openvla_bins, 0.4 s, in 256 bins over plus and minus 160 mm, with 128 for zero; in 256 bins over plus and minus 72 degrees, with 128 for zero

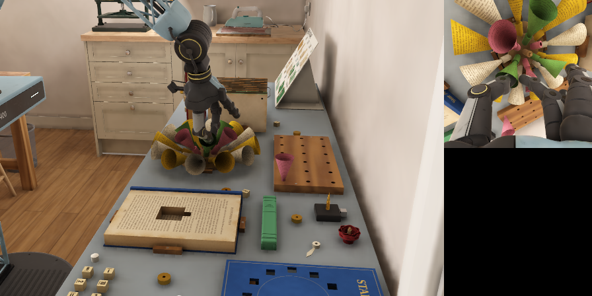R -31 -42 1269, 13 77 62, 44 -61 66, 4, tips 0 -15 176, 30 101 174, 0 12 178, -30 105 172. Base. Camera 1379, 0 -92 -38

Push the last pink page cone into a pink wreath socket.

140 113 108 123 130 131 23 128 128 128 128 140 120 128 129 128 128 138 121 128 128 128
